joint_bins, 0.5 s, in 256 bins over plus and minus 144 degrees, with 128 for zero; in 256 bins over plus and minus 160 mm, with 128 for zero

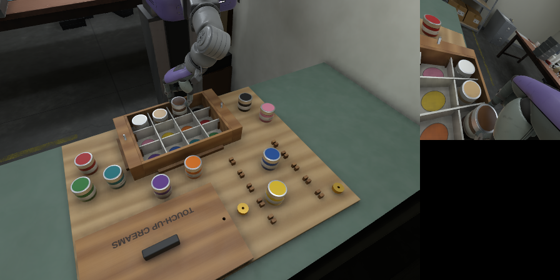R joints 15 78 52 -31 -99 122, 485 -218 893, 0 0 -100, -72 -70 0, 21, tips 15 17 122, 15 74 123, 7 32 70, -8 29 64, -17 31 57. Torso joints 700. Base. Camera 1060 -397 1384, -59 30 -75, 45 89 0

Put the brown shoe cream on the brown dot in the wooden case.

128 126 131 128 130 129 60 127 115 130 127 140 129 128 128 128 127 128 129 128 128 127 128 128 128 128
